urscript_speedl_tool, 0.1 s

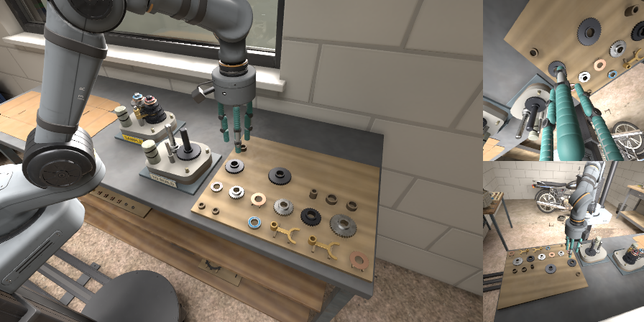R -31 424 512, -2 100 -1, 91 1 -43, 53. Base. Camera 557, -3 70 71, 100 4 0

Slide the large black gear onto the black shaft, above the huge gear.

speedl(in_tool([0.032, 0.204, 0.089, 0.00, 0.00, 0.00]), a=5)
rq_move(150)
set_base([0.000, 0.000, 0.00])
